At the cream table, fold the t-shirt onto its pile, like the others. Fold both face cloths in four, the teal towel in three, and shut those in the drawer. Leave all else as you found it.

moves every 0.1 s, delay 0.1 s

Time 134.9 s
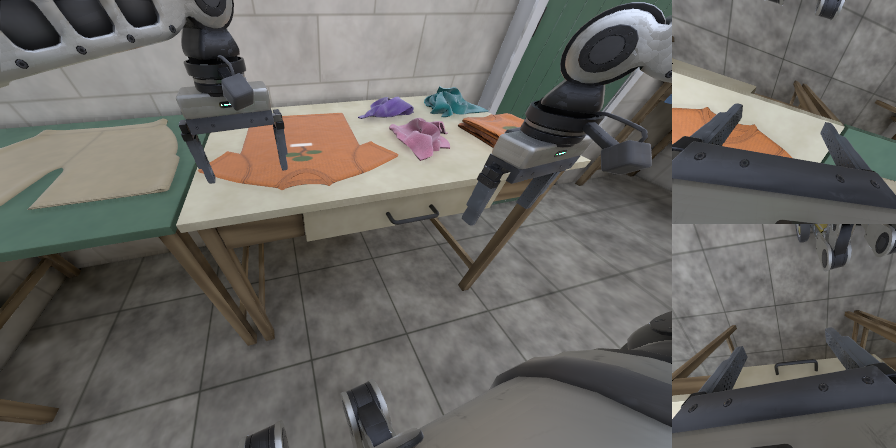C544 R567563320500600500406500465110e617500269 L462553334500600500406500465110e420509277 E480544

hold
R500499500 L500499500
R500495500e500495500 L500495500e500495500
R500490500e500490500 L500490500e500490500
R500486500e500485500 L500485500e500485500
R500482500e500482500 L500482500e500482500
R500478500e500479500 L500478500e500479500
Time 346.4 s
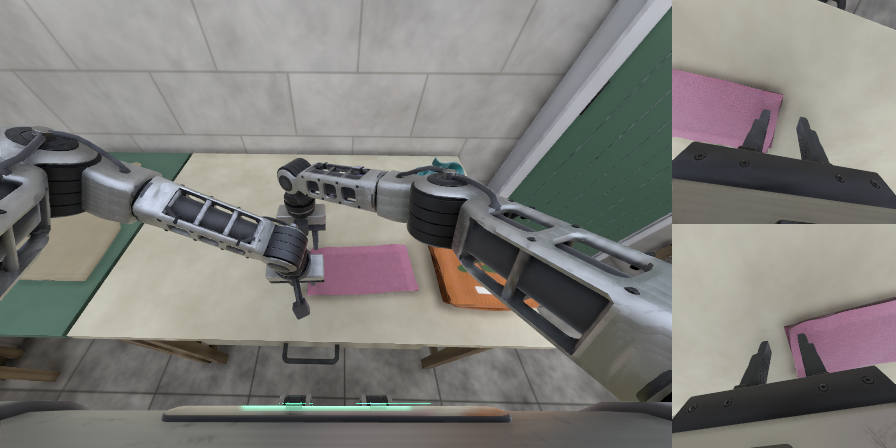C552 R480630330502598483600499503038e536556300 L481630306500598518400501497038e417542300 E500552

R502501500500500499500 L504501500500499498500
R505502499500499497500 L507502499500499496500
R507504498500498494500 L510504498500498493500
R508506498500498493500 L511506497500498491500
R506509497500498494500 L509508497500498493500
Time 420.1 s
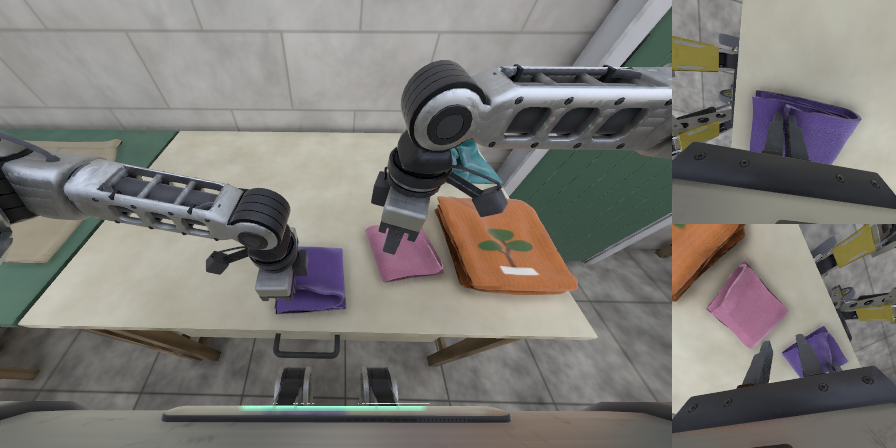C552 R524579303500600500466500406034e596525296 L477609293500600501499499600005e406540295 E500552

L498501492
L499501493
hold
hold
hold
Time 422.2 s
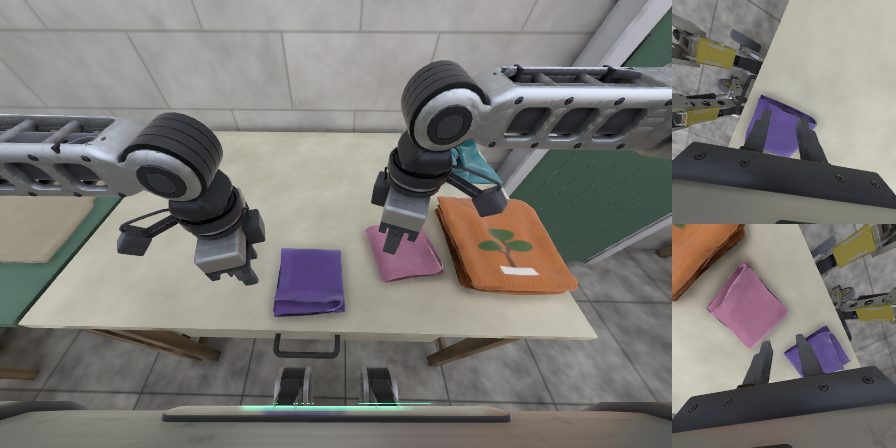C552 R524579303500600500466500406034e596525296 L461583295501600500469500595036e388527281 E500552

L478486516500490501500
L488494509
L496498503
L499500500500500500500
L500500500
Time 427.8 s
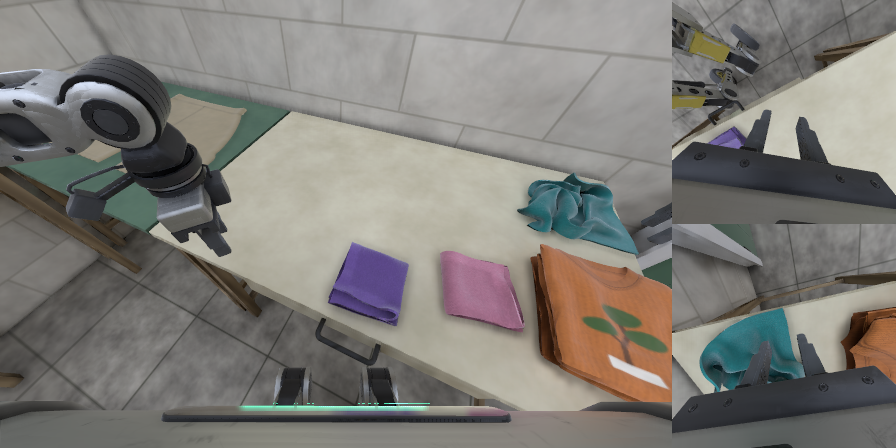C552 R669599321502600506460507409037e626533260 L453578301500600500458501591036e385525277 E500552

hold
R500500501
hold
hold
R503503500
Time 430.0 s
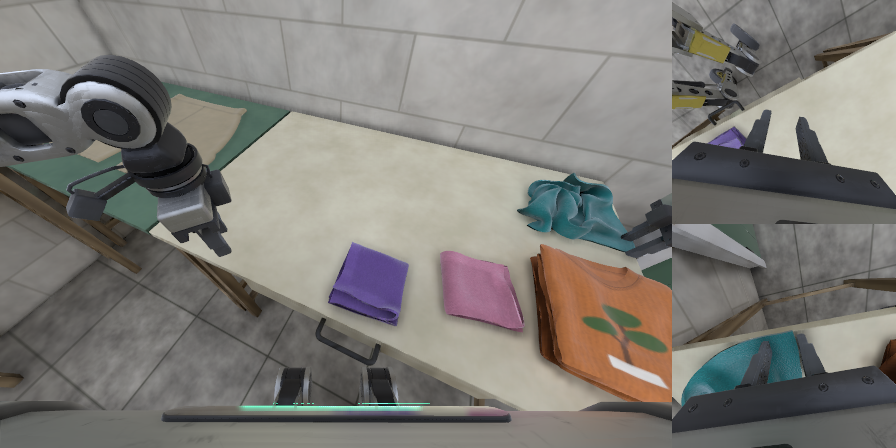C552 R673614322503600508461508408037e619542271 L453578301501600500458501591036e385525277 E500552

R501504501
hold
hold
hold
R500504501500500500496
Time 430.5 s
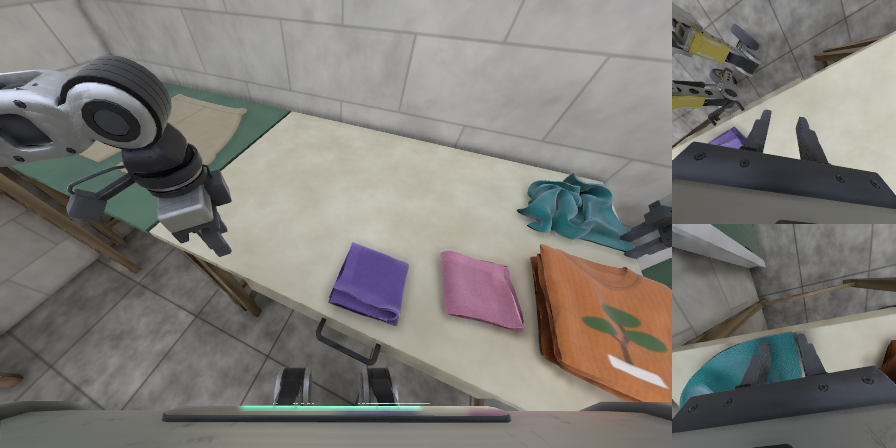C552 R674614322503600507461508408037e618543274 L453578301501600500458501591036e385525277 E500552

hold
hold
hold
R500504500501500500495
hold
R500504500
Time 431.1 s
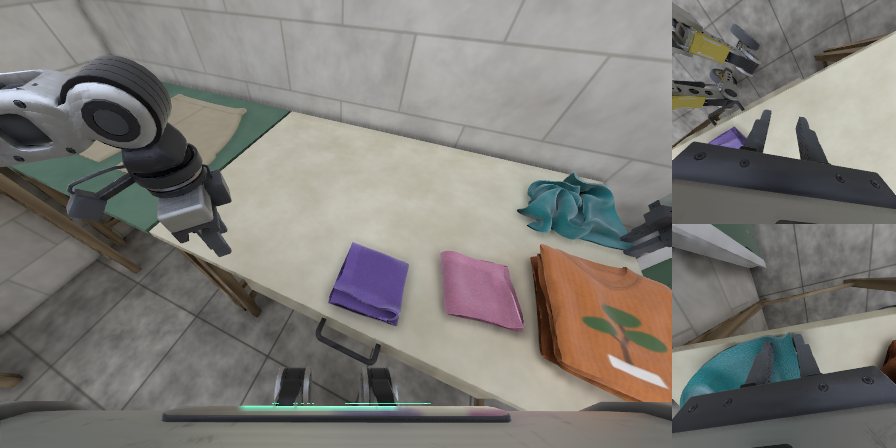C552 R674614322503600508460509409029e619542272 L453578301501600500458501591036e385525277 E500552

hold
R500504500499500500495
R500503500
hold
hold
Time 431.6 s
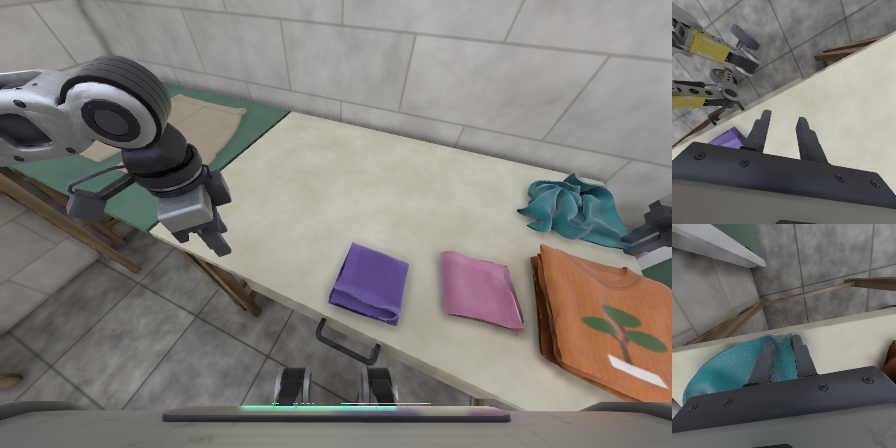C552 R674614322503600508460508409024e618543273 L453578301501600500458501591036e385525277 E500552

R500504500500500500496
hold
hold
hold
R499503499499500500495
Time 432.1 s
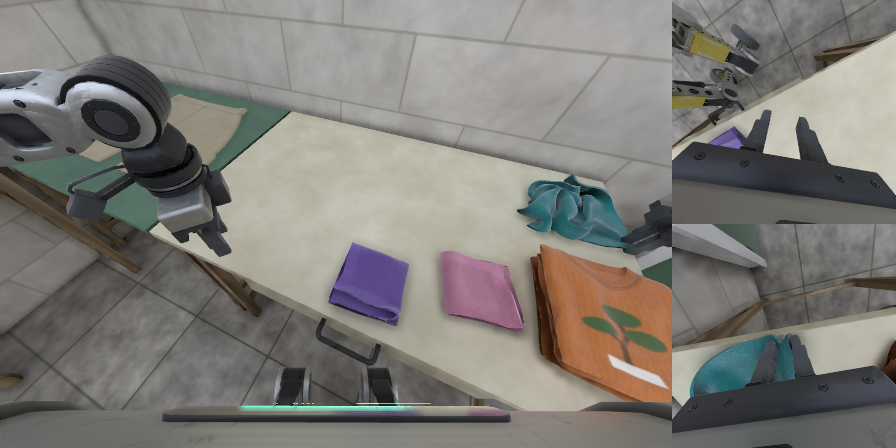C552 R674614323504600508460509409021e618543273 L453578301501600500458501591036e385525277 E500552

R499504499
hold
hold
R499504499499500501492
R499503498499500501492
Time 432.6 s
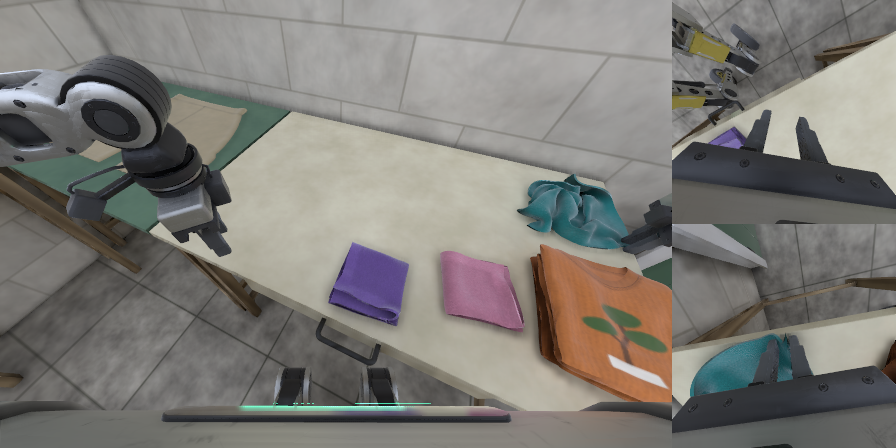C552 R674614323504600508460509409009e618543273 L453578301501600500458501591036e385525277 E500552

R499504498
R499504499499499500500
hold
hold
hold
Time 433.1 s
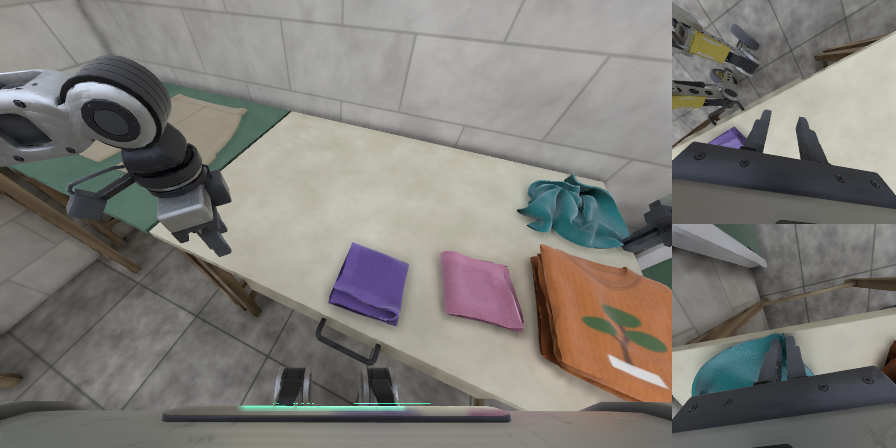C552 R674614323504600508461509408008e618543273 L453578301501600500458501591036e385525277 E500552

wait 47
R499495499500500500500
R497485498501500500500
R496472498502501499495
R494463501503501499500
R492460503505500498500
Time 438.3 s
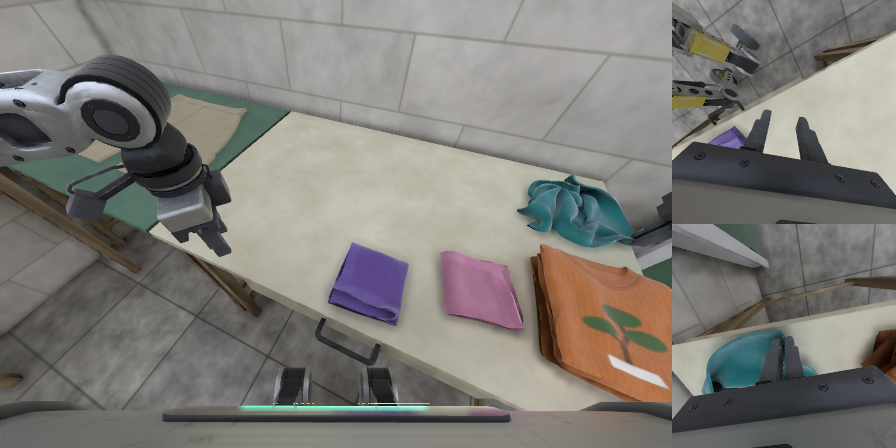C552 R672603322505599511460512409004e625535261 L453578301501600499458501591036e385525277 E500552

R490461504506500498500
R488461507508500497500
R487465509508500497500
R492479506505500498500
R497493502
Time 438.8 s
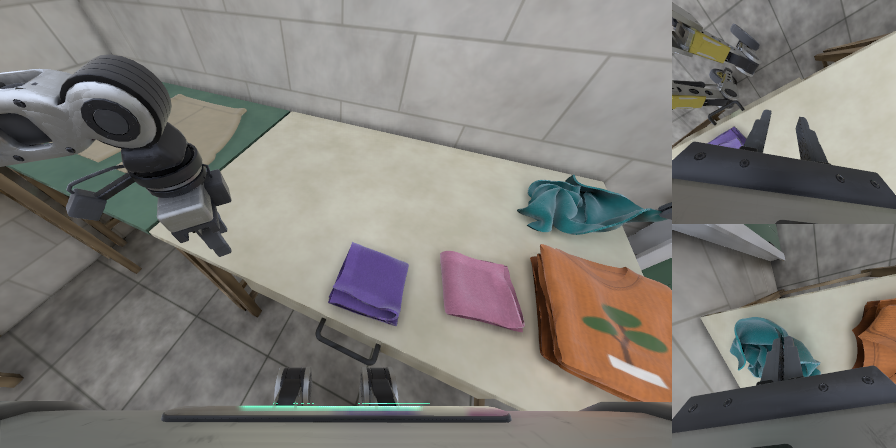C552 R667585325510597522461525411004e630529248 L453578301501600499458501591036e385525277 E500552

hold
hold
hold
hold
hold
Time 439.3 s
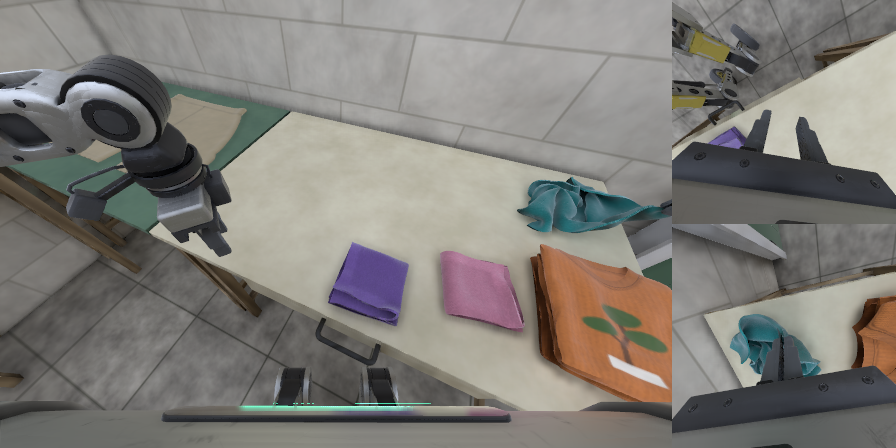C552 R666585325510597523461525411004e629529248 L453578301500600499458501591036e385525277 E500552

hold
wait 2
R492484506505500498500
R485467512509500496500
R481460513509500495500
R480463514509500496500
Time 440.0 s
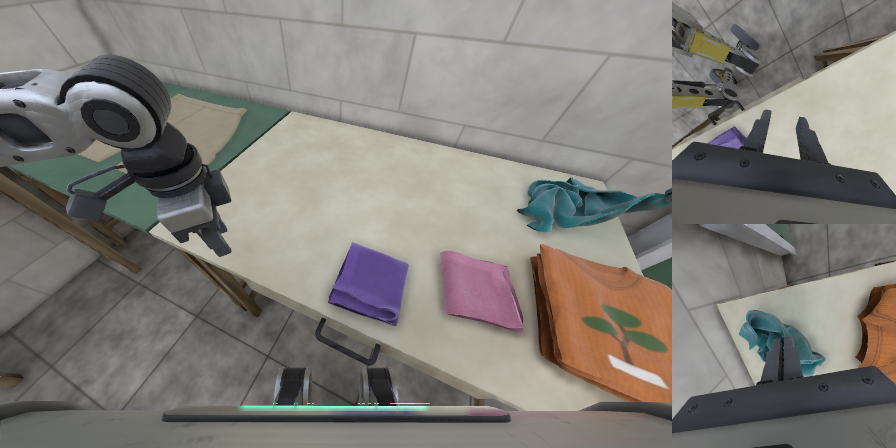C552 R661574329514594532463535414003e630528244 L453578301501600499458501591036e385525277 E500552

R480466514509500497500
R480467513508500497500
R480467512508500496500
R480466513508500496500
R479467513508500497500
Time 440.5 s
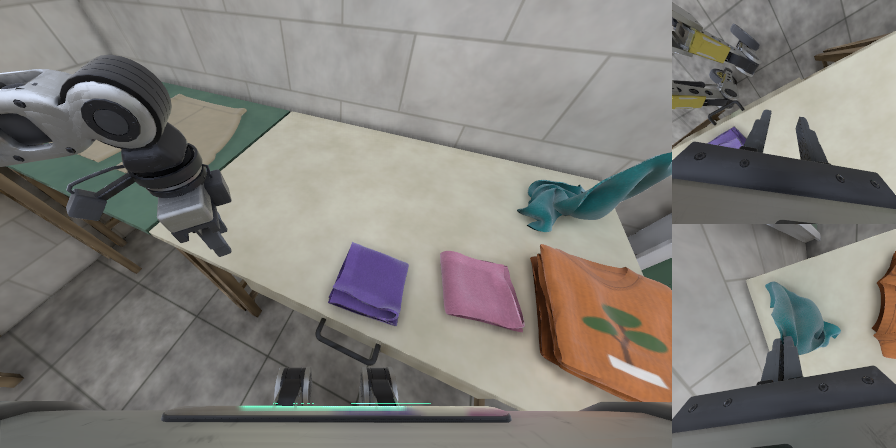C552 R650555336520586546465550421003e630527242 L453578301500600499458501591036e385525277 E500552

R478468515508499497500
R478468515509500496500
R477468514509500496500
R476468514508500496500
R476469515508500497500e497494512
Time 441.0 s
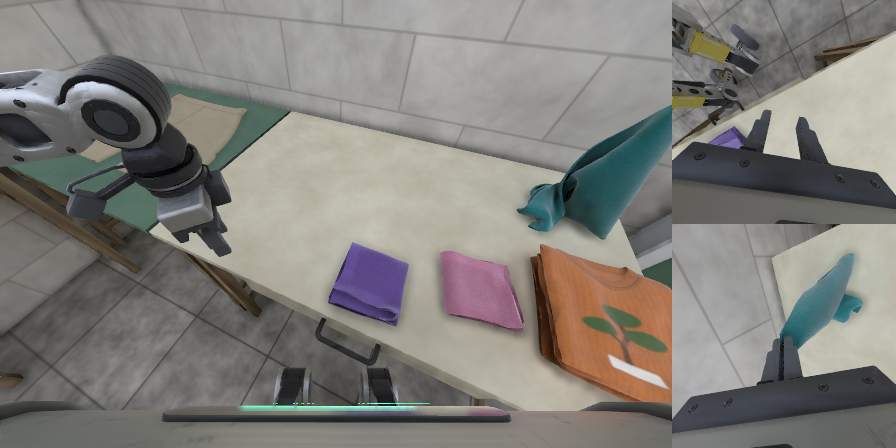C552 R638538344526577559470564430003e630525246 L453578301500600499458501591036e385525277 E500552

R476469515508500497500e497493512
R476469514508500496500e497493512
R476470514509500496500
R475470515509499497500
R475470514508498497500
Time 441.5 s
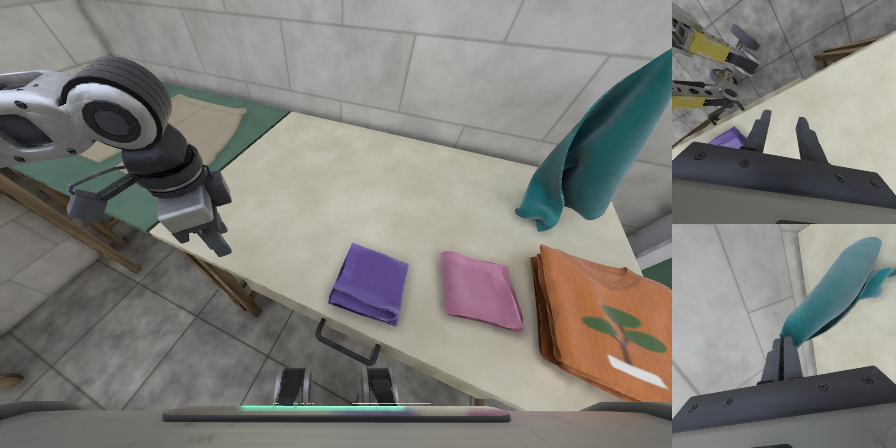C552 R624522352530565570474576440003e628522254 L453578301500600499458501591036e385525277 E500552

R475470513507497497500
R475471513507496498500
R475470514507495498500
R474470514507495498500
R473471514507496498500
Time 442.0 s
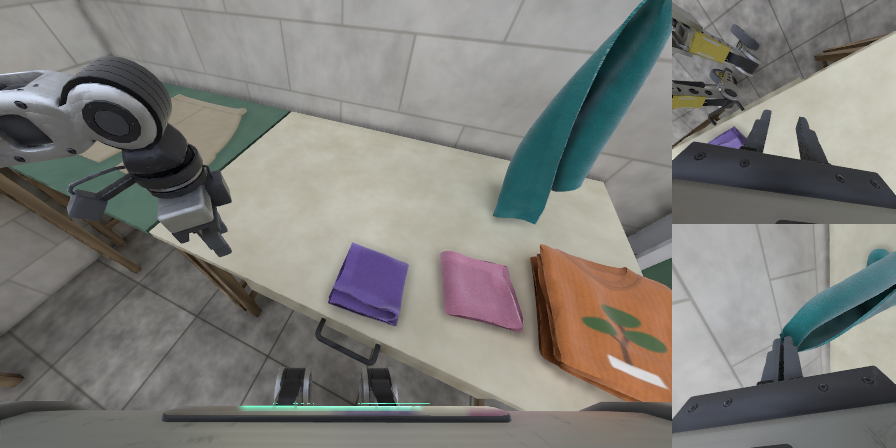C552 R610505359527555579482584449003e624517263 L453578301500600499458501591036e385525277 E500552

R473471514508496498500e490488516
R473471514508496497500e490487514
R473472514507496497500
R473472514507496498500
R472473513507495498500
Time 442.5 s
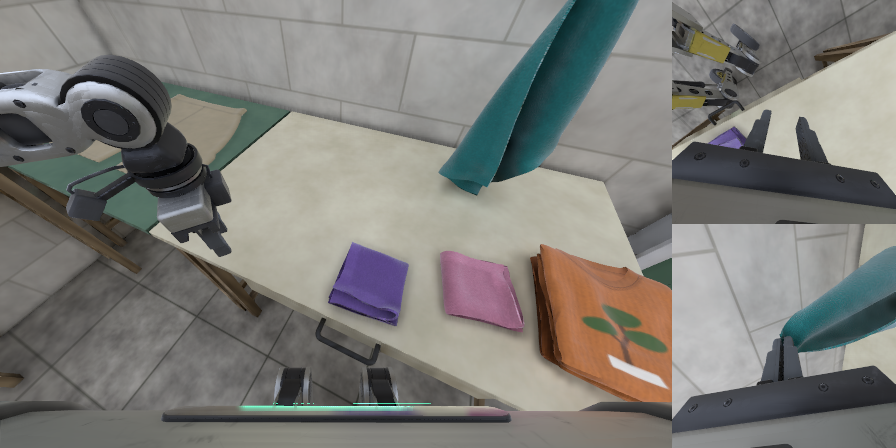C552 R596490366523543588489590459003e617511272 L453578301500600500458501591036e385525277 E500552

R473474513507496498500
R478478511506497498500
R484484508505497498500
R491492504
hold
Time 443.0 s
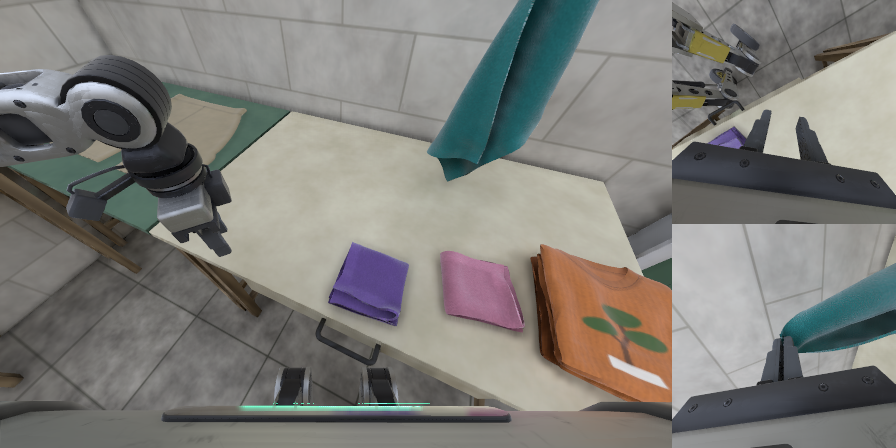C552 R585480371519534592494594467003e612507278 L453578301500600499458501591036e385525277 E500552

hold
hold
hold
hold
hold
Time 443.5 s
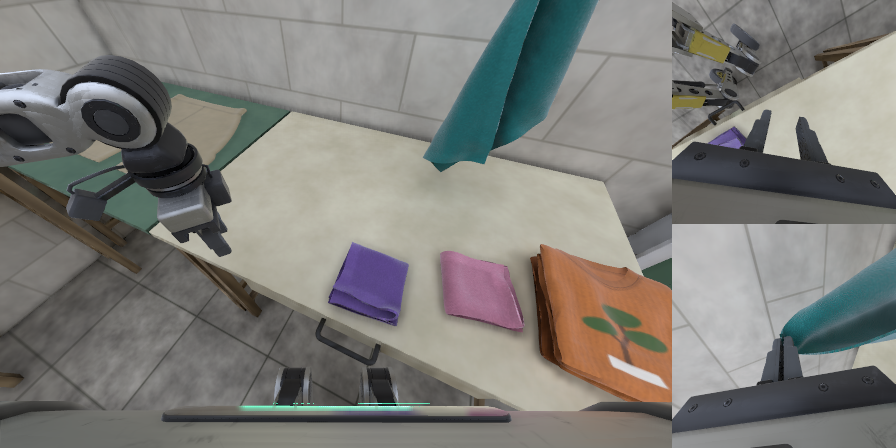C552 R585480371518534592494594467003e612507278 L453578301500600499458501591036e385525277 E500552

hold
hold
hold
hold
hold
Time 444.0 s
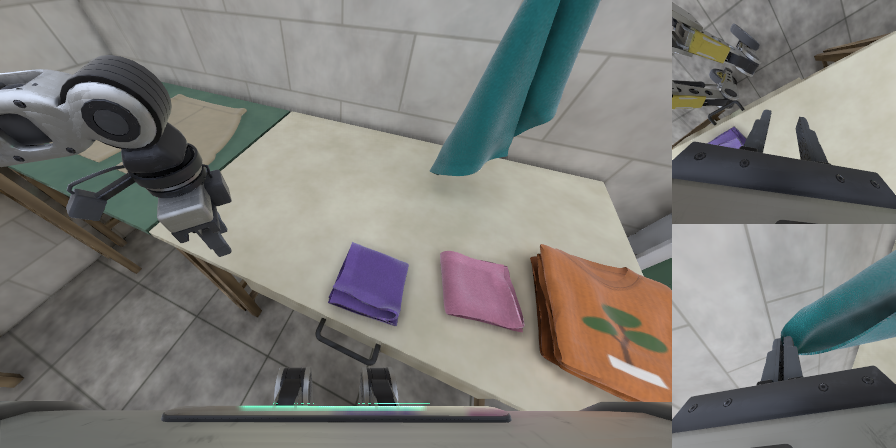C552 R585480371519534592494594467003e612507278 L453578301500600499458501591036e385525277 E500552

R500499500
hold
hold
hold
hold
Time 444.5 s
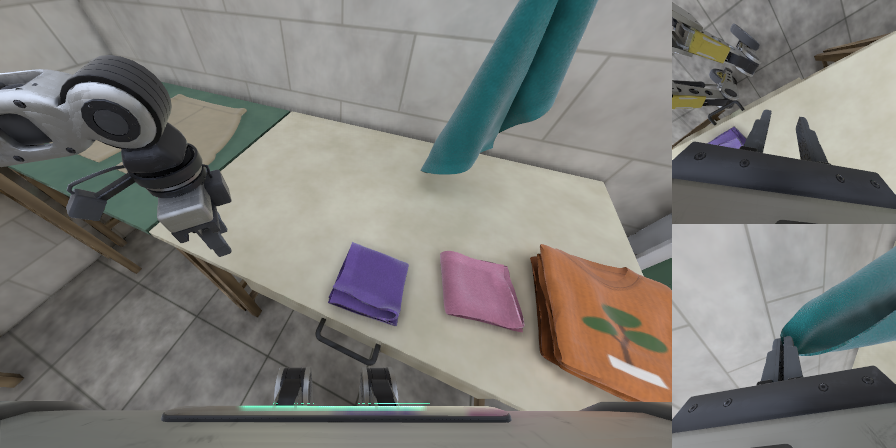C552 R585480371519534592494594467003e612507278 L453578301500600499458501591036e385525277 E500552

hold
hold
hold
hold
hold
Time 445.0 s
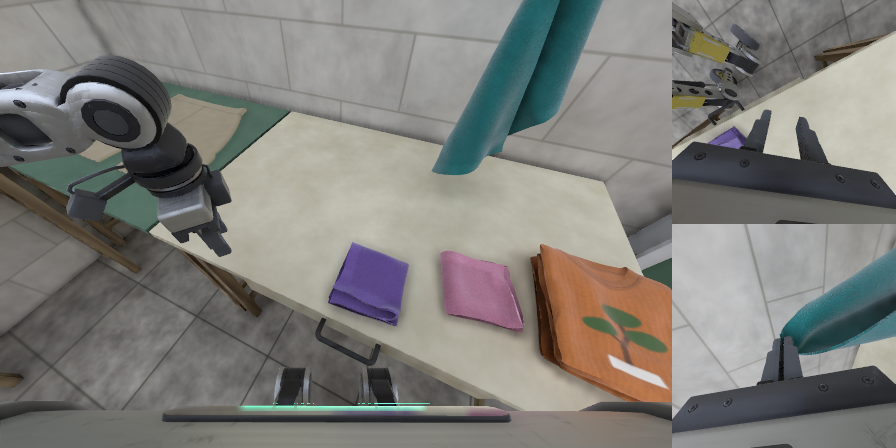C552 R585480371519534592494594467003e612507278 L453578301500600499458501591036e385525277 E500552

hold
hold
hold
hold
hold
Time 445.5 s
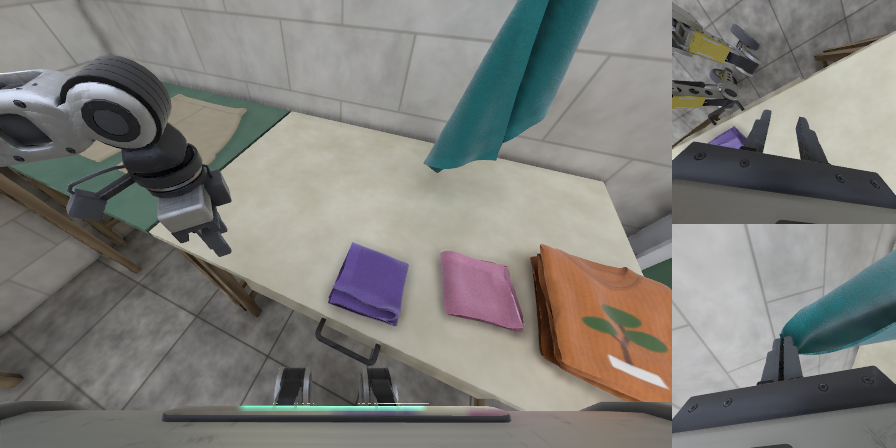C552 R585480371519534592494594467003e612507278 L453578301500600499458501591036e385525277 E500552

hold
hold
hold
hold
hold
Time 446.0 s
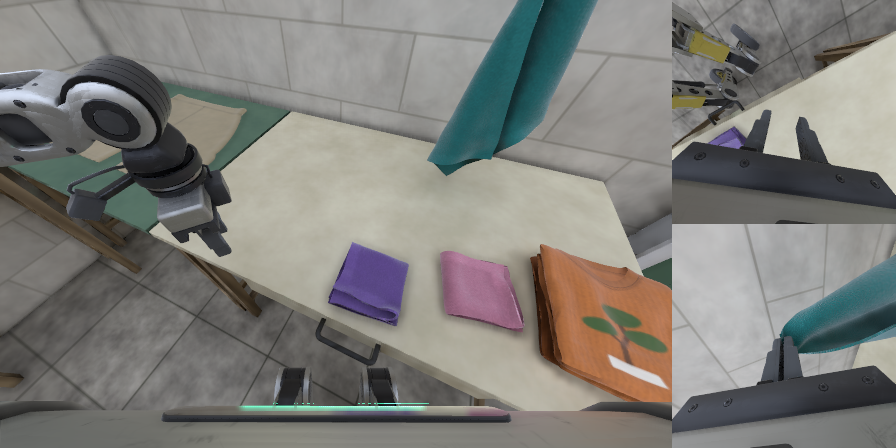C552 R585480371519534592494594467003e612507278 L453578301500600499458501591036e385525277 E500552

hold
hold
hold
hold
hold
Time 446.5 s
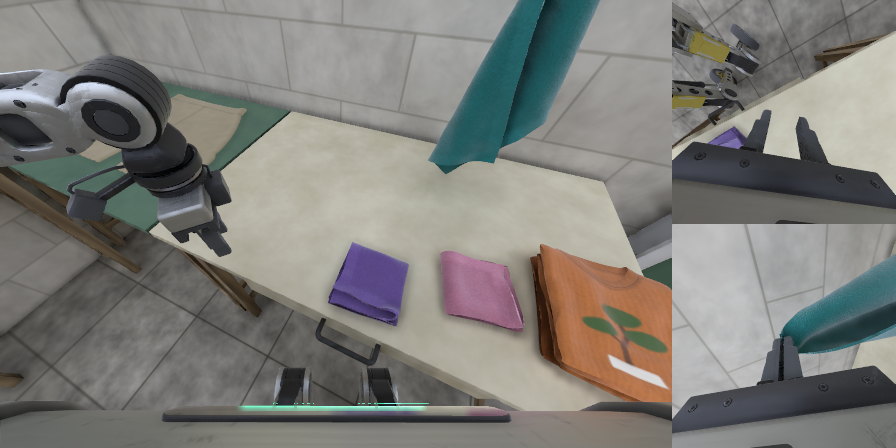C552 R585480371519534592494594467003e612507278 L453578301500600499458501591036e385525277 E500552

hold
hold
hold
hold
hold
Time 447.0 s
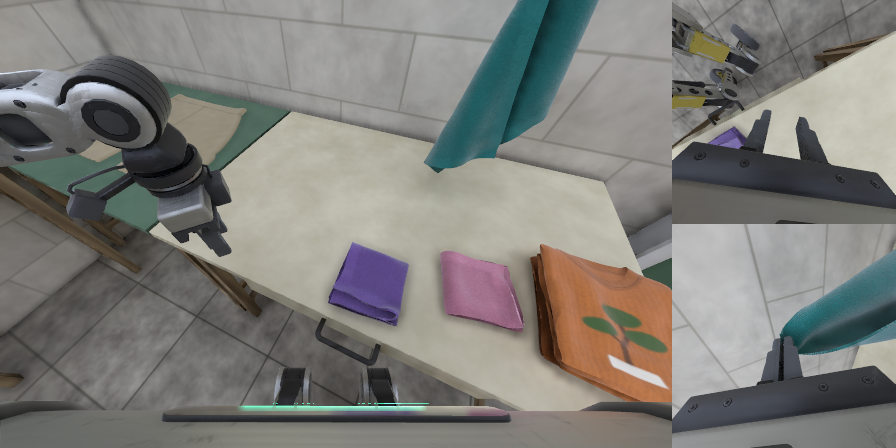C552 R585480371519534592494594467003e612507278 L453578301500600499458501591036e385525277 E500552

hold
hold
hold
hold
hold
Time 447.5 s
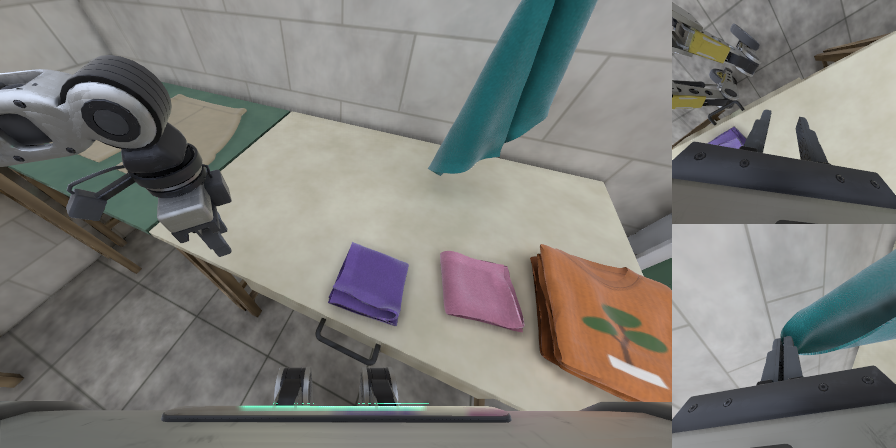C552 R585480371519534592494594467003e612507278 L453578301500600499458501591036e385525277 E500552

hold
hold
hold
hold
hold
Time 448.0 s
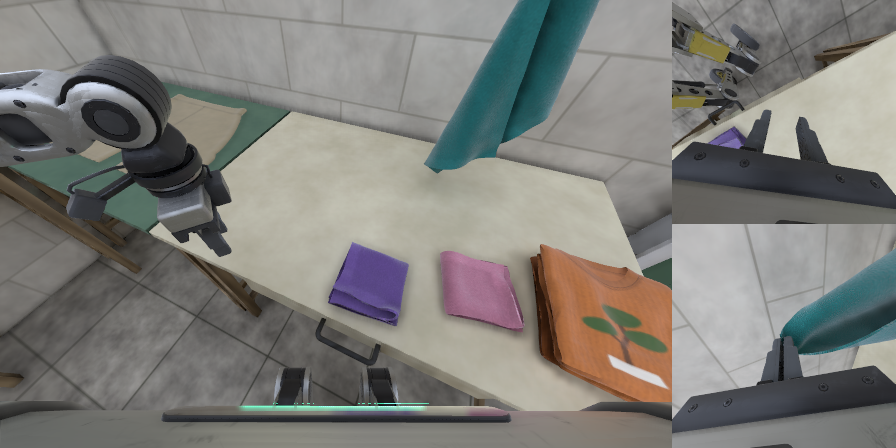C552 R585480371519534592494594467003e612507278 L453578301500600499458501591036e385525277 E500552

hold
hold
hold
hold
hold
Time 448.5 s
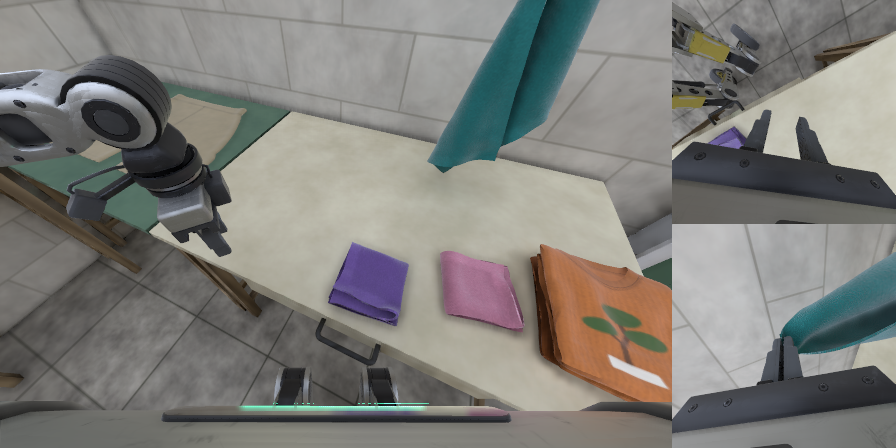C552 R585480371519534592494594467003e612507278 L453578301500600499458501591036e385525277 E500552

hold
hold
hold
hold
hold
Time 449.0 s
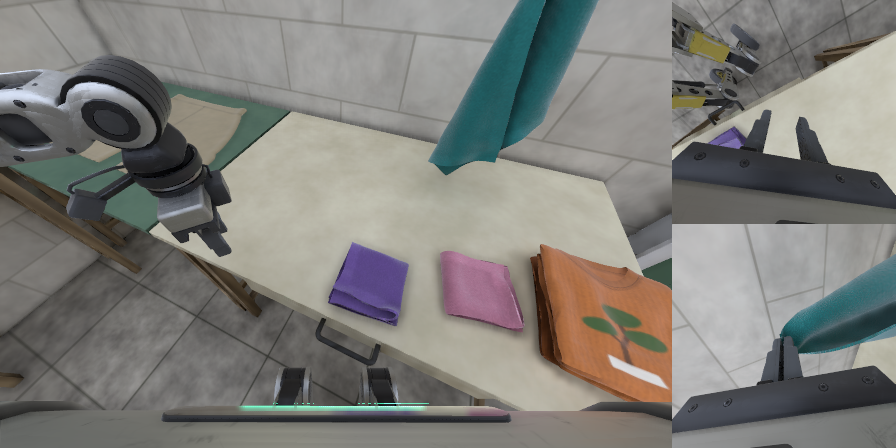C552 R585480371519534592494594467003e612507278 L453578301500600499458501591036e385525277 E500552

hold
hold
hold
hold
hold
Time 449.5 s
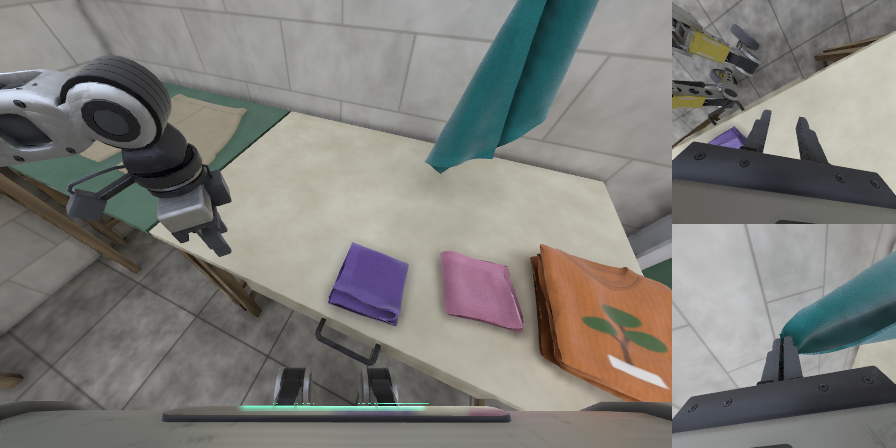C552 R585480371519534592494594467003e612507278 L453578301500600499458501591036e385525277 E500552

hold
hold
hold
hold
hold
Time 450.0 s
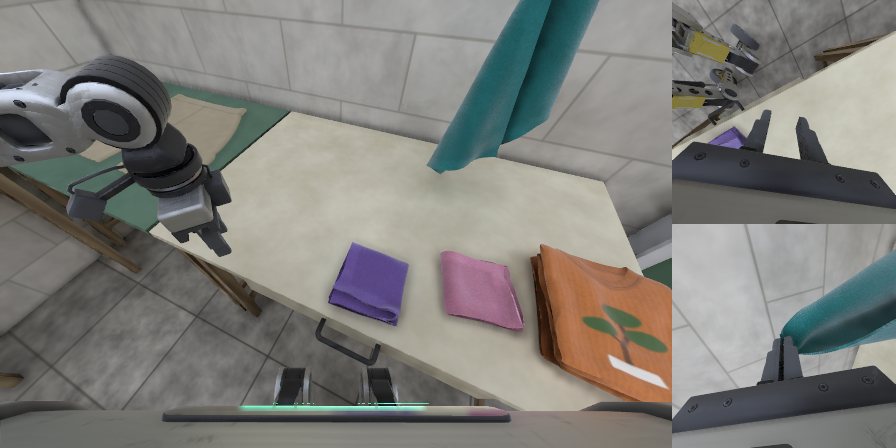C552 R585480371519534592494594467003e612507278 L453578301500600499458501591036e385525277 E500552

hold
hold
hold
hold
hold
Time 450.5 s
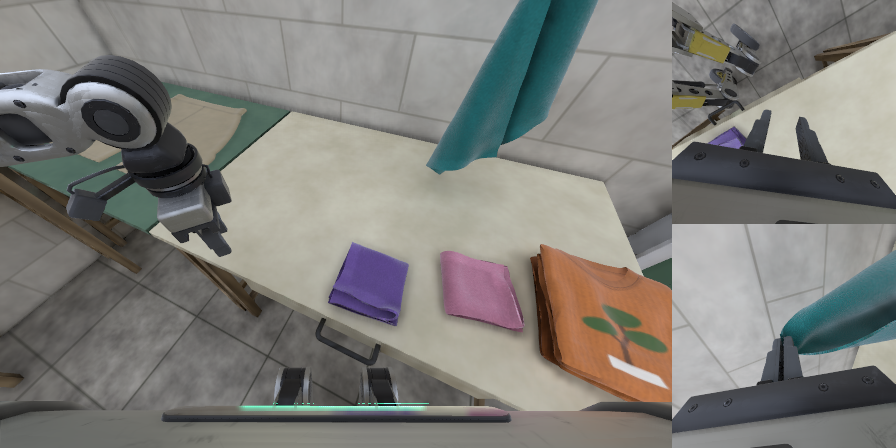C552 R585480371519534592494594467003e612507278 L453578301500600499458501591036e385525277 E500552

hold
hold
hold
hold
hold
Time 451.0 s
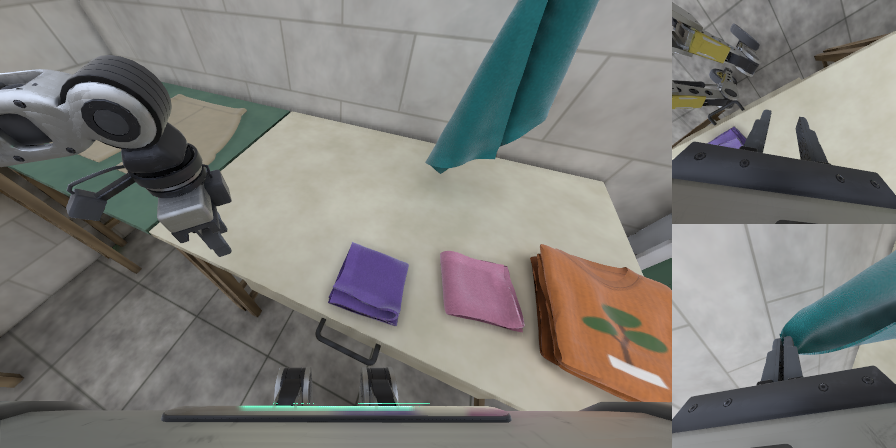C552 R585480371519534592494594467003e612507278 L453578301500600499458501591036e385525277 E500552

hold
hold
hold
hold
hold
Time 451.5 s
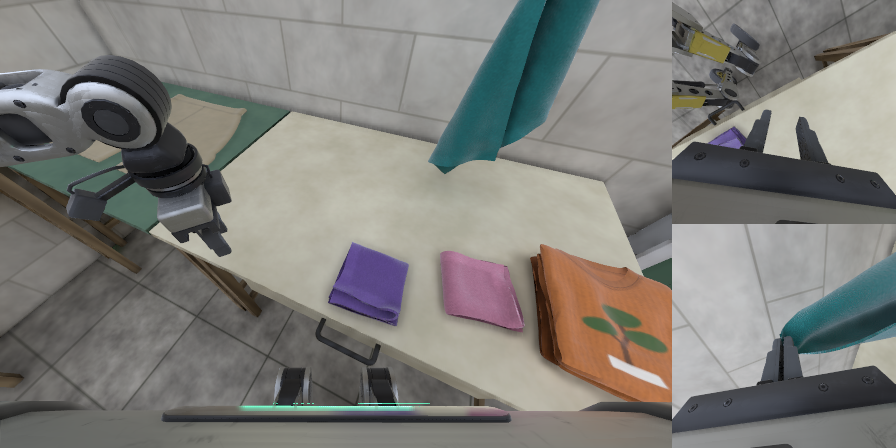C552 R585480371519534592494594467003e612507278 L453578301500600499458501591036e385525277 E500552

hold
R496499500500498497500 L501498503502499498500
R492499500500496494500 L501495507503498496500
R487498499501493491500 L502492510505498493500
R484498499501490488500 L503490513507497492500
R482498499501489486500 L503489514507496491500
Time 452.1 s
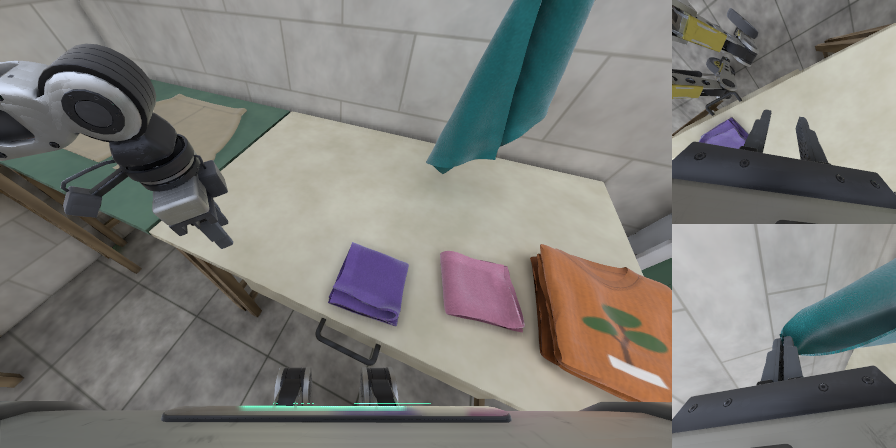C552 R580479371513531594509594468003e612507278 L454575305509599507454498589036e383525273 E500552

R482498500501490486500 L503489515507496491500
R482498500501490487500 L503489515507497491500
R482498500500489487500 L503489515507497491500
R482498500500489486500e499496499 L504489514508496490500
R482498499501489486500 L504489514508496490500
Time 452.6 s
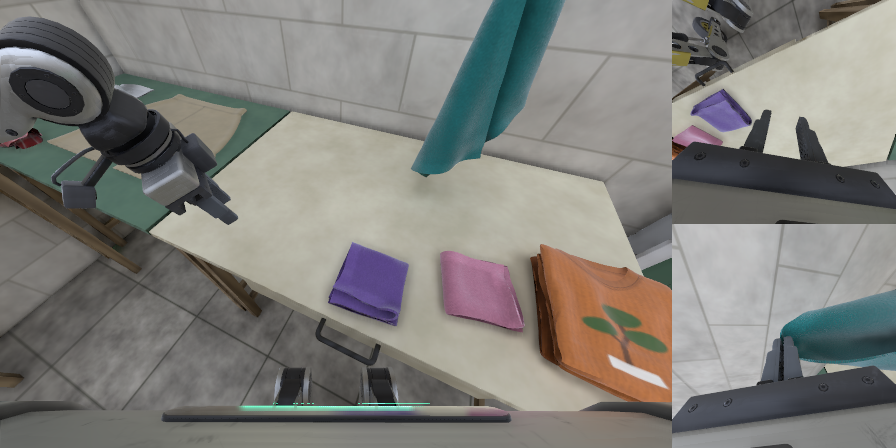C552 R571478371502528596538588473003e611506278 L456569313525594521448495585036e379526267 E500552

R482497499501489487500 L503489514507497491500
R483497500501490487500 L503489515507497491500
R483498500501490487500 L503490515507496491500
R482498499501490486500 L503489515507496491500
R482498499501489486500 L503488515508496491500
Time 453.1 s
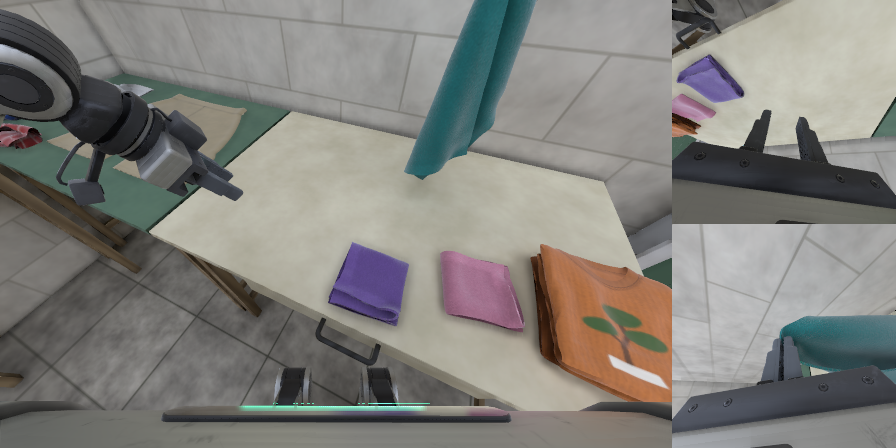C552 R561477370490527596563576485003e610505279 L458563321538585536441493581036e377527262 E500552

R482498500500489487500 L503489514508497490500
R482497500500490487500 L503490514507497490500
R482497499501490487500 L503489515507496491503
R482498499501490487500 L503489514507496491500
R483498500501490487500 L504489514507497491500
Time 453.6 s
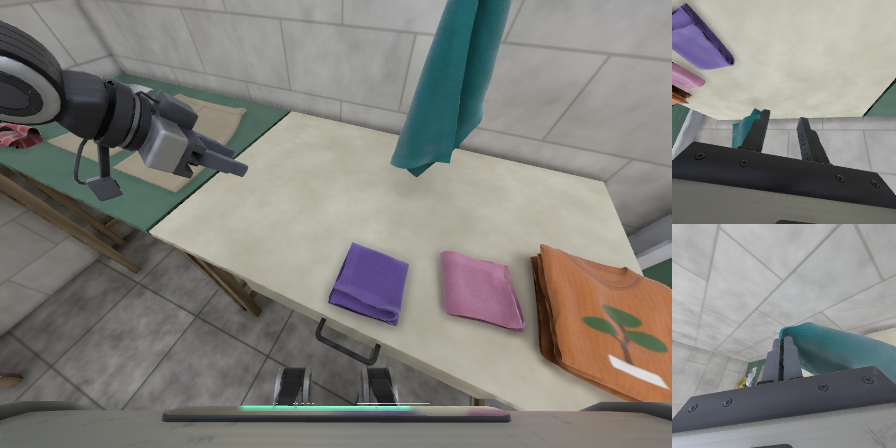C552 R551476370479530593582558499003e607502282 L459557328549572549435493575039e375528258 E500552

R482498500501489486500 L503489514507497491500
R482498499501489486500 L503489515508496491500
R483497499501490487500 L503489515508496491500
R483498499501490487500e491491504 L503489514507497491500e499499498
R482498500501489486500 L503489514507497490500
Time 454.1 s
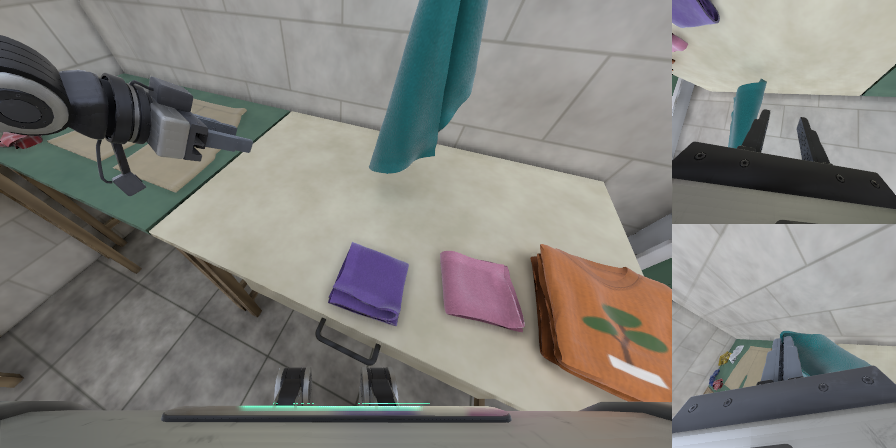C552 R542475370470535589592536517003e603499284 L461551336556555561429494570039e375529257 E500552

R482498500501489486500 L503489514507496490500
R482498499500490487500 L503490514507496491500
R483498499501490487500 L504489515508497491500
R482497499501490487500 L504489515508497491500
R483497500501490487500 L503490514507496491500
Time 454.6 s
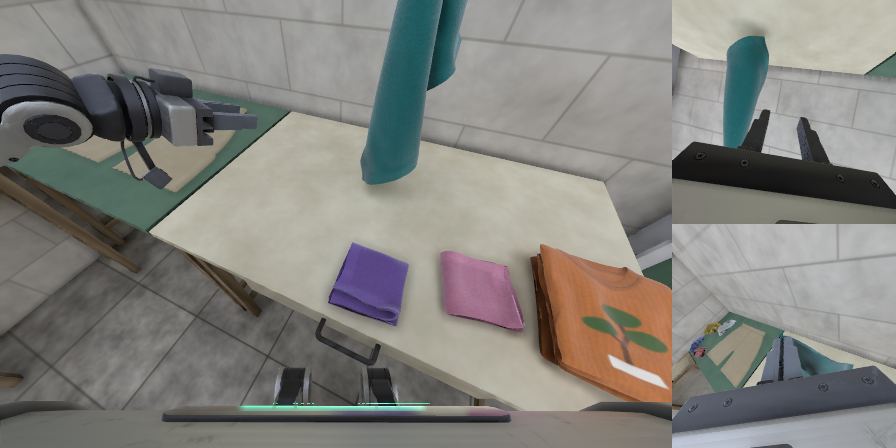C552 R532474370463543582593512536003e596495288 L463545344560535572424498565039e375531258 E500552

R486498500501491489500 L502491511505497493500
R490499500500494492500 L502493508504498495500
R495499499500497496500
hold
R500500500
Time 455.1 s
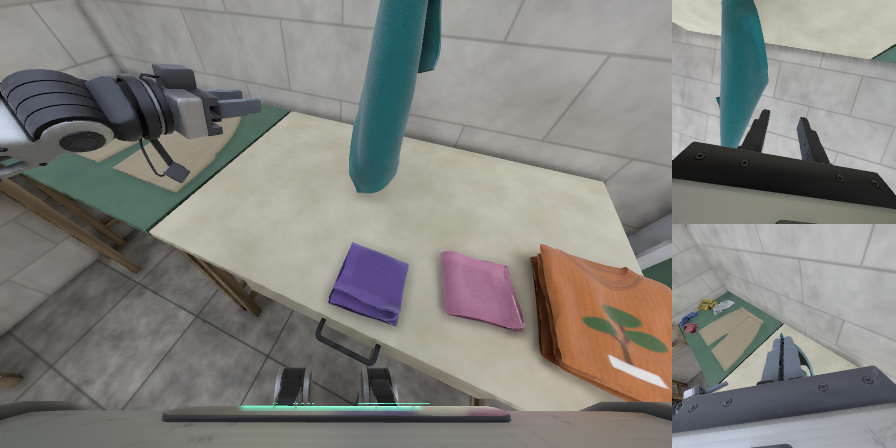C552 R527473369461547579590500545003e591493289 L464542348560526576422500562039e376533260 E500552

hold
hold
hold
hold
hold
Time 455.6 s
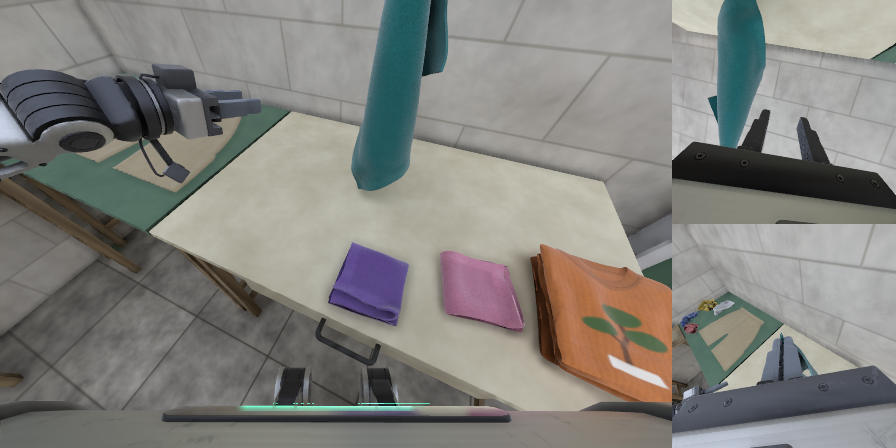C552 R527473370461547579590500544003e591493289 L464542348560526576422500562039e376533260 E500552

L500500500500500499500
hold
hold
hold
hold
